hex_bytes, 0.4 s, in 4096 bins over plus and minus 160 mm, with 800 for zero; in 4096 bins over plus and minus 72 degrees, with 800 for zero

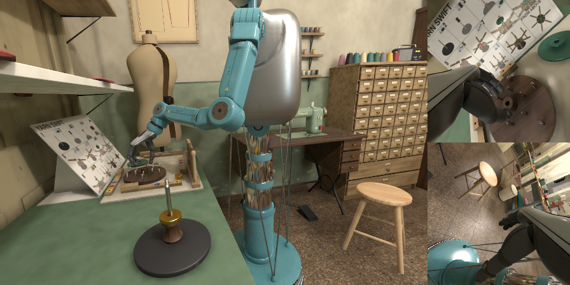R 262 329 1196, -9 96 -27, 98 4 -19, 96, tips 15 -12 123, 21 106 124, 4 106 125. L -300 256 777, 0 100 0, 98 0 21, 38, tips 15 -21 124, 24 -73 125, 6 -74 125. Base. Camera 329, -1 24 97, 100 5 0

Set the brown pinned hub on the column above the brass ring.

8008008008008008000008008008008008008008008008007F17F89917FE7FE7F0B357FD7B9802800841804800834801800800800
